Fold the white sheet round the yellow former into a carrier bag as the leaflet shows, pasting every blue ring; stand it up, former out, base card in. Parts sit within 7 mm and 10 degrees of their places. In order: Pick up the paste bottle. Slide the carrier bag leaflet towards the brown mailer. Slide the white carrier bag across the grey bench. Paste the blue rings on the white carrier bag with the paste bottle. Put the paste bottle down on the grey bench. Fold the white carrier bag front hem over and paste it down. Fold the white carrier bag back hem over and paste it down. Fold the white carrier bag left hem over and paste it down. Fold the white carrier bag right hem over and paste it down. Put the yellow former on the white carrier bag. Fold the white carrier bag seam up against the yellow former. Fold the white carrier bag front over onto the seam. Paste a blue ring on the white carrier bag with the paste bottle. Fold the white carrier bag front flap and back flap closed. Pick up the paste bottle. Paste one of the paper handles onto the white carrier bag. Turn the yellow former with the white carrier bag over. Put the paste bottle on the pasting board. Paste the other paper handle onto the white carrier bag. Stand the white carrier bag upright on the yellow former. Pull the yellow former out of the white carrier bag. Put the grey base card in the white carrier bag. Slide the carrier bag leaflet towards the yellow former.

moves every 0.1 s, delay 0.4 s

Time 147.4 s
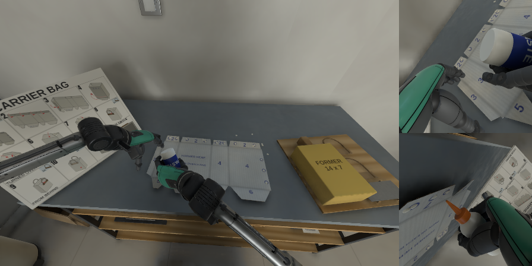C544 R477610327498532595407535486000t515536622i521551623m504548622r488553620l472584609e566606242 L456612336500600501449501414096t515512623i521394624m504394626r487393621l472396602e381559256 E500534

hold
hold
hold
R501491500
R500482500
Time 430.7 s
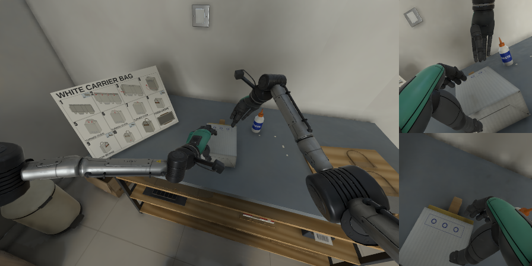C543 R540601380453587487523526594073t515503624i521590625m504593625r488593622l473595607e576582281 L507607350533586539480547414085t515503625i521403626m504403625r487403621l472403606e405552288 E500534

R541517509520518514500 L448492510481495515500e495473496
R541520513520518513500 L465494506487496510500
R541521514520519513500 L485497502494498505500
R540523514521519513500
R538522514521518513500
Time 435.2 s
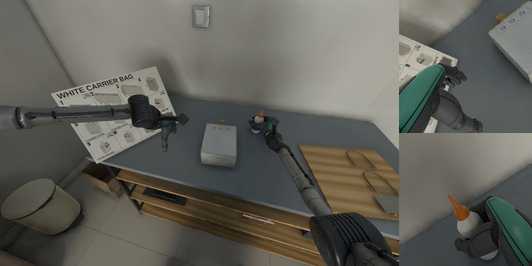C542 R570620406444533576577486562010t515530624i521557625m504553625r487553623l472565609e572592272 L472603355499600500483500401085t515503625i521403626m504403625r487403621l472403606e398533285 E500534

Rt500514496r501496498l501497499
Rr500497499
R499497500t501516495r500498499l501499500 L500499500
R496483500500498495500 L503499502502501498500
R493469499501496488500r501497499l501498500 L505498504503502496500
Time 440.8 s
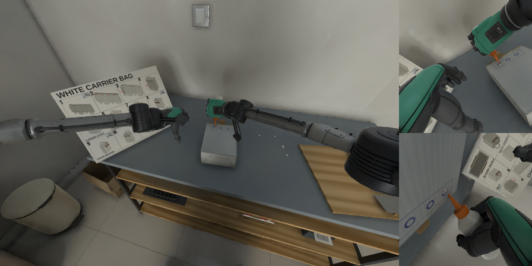C543 R524601404521540589403519514005t516533623i521555624m504549623r488551621l472562609e584554293 L484599364525595520477526406085t515503625i521403626m504403625r487403621l472403606e397540284 E500534

R500503500
R500501500
hold
hold
hold
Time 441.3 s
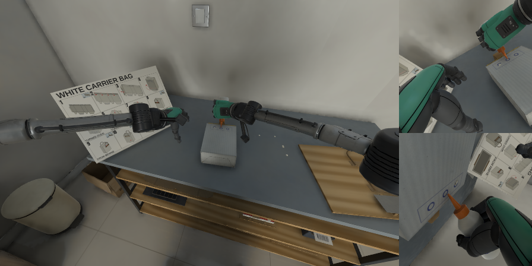C543 R529603403521540589403519514005t516533623i521555624m504549623r488551621l472562609e587554291 L484599364525595520477526406085t515503625i521403626m504403625r487403621l472403606e397540284 E500534

R501495499
R503491499
R514492497
R522498496
R519503496
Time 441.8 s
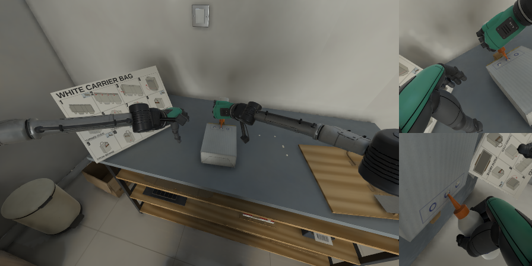C543 R529603403521540589403519514005t516533623i521555624m504549623r488551621l472562609e587554291 L484599364525595520477526406085t515503625i521403626m504403625r487403621l472403606e397540284 E500534

R508505498
R501505499
R500503500
hold
hold
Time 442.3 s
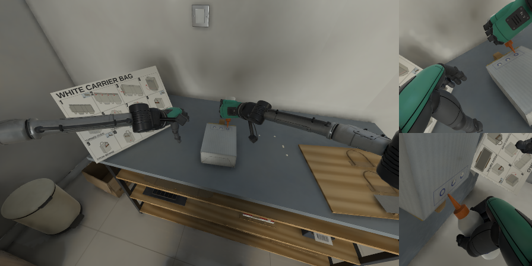C543 R536602402521540589403519514005t516533623i521555624m504549623r488551621l472562609e592552289 L484599364525595521477526406085t515503625i521403626m504403625r487403621l472403606e397540284 E500534

Rt499515495r500499500
hold
hold
R499493500
R500485500t500514496r500497499
R500478499
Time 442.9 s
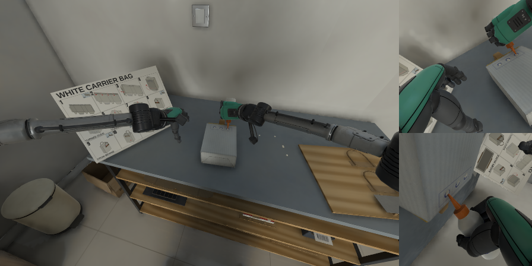C543 R536603402521540589403519514004t515533623i521555624m504549623r488551622l472563609e592552289 L484599364525595520477526406085t515503625i521403626m504403625r487403621l472403606e397540284 E500534

R500477499
R500484499
R500494500
hold
hold
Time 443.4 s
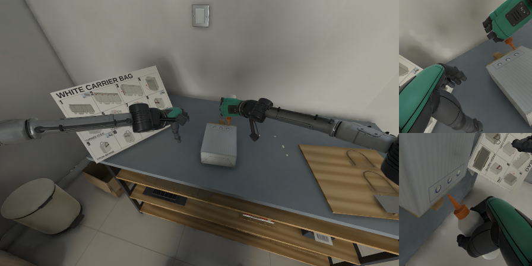C543 R536597402521540589403519514004t515533623i521555624m504549623r487551622l472563609e593548289 L484599364525595520477526406085t515503625i521403626m504403625r487403621l472403606e397540284 E500534

Ll501501501
R500499499 Lt500502500i499499500m499506500r500501500
Lt500504500i497496500m500525493r500517498l501509503
Lt500507499i495493499m501546473r501546482l503533501
Lt500507498i495493498m502543457r502552458l506554479
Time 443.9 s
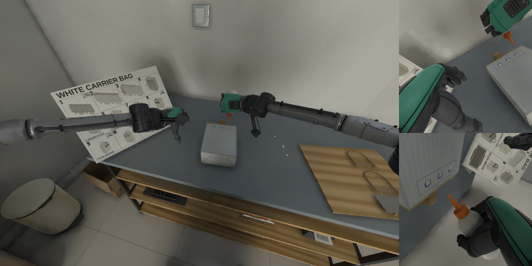C543 R536594402521540589403519514004t515533623i521555624m504549623r487551622l472563609e593546289 L484599364525595520477526406085t515503625i521403626m504403625r487403621l472402606e397540284 E500534

Lm503524461r502534453l505545455
Lm501506482l502519455
Lm500502493l500500477
Lm500500496r501500497l500497493
Lr501500498l500499497
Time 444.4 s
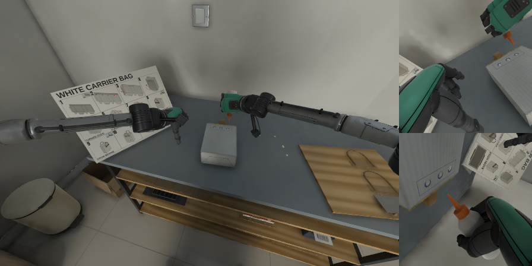C543 R536594402521540589403519514004t515533623i521555624m504549623r487551622l472563609e593547289 L484599364525595520477526406071t515510624i516395624m506454589r489456590l478454596e397540284 E500534

Lr500499496
hold
Rt501514496i500491497r501498499l500498500
R506496490 L502501499499498501500t500489501i500506501
R518490473500498500500 L505504498497494502500t500484501i500511501
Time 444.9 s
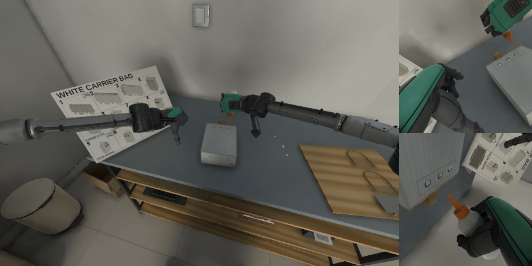C543 R536594402521540589403519514004t515533623i521555624m504549623r487551622l472563609e593547289 L484599364525595520477526406071t515512623i515396624m506456575r490461569l478460560e397540284 E500534

R528486459i499492497l500496499 L508506496495490504500t500485497i500512500
R531484455499497500500 L509506495494489505500t500488491
R530486455499497500500 L509506496494490505500t501488484i500508490
R529485456499497499500 L508507497494490504500t501490486i501512482
R529486456 L507508497494489504500t501489491i501510484e520497512
